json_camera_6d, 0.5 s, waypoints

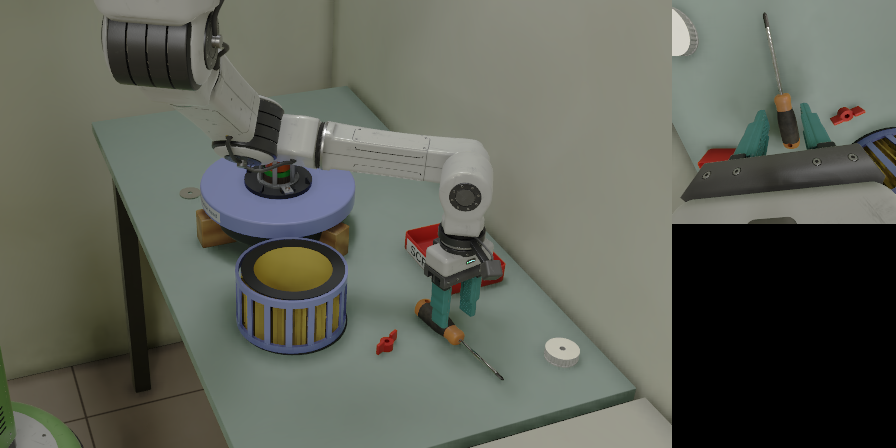R 183 136 1546, -2 85 52, -83 28 -49, 45. Base. Camera 998, 3 -84 -54
{"arm": {"position": [0.183, 0.136, 1.546], "rotation": [0.560, 0.438, -0.703, -0.828, 0.278, -0.487], "gripper": 0.045}, "base": [0.000, 0.000, 0.000]}

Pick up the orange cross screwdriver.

{"arm": {"position": [0.156, 0.084, 1.561], "rotation": [0.519, 0.053, -0.853, -0.829, 0.277, -0.487], "gripper": 0.045}, "base": [0.000, 0.000, 0.000]}
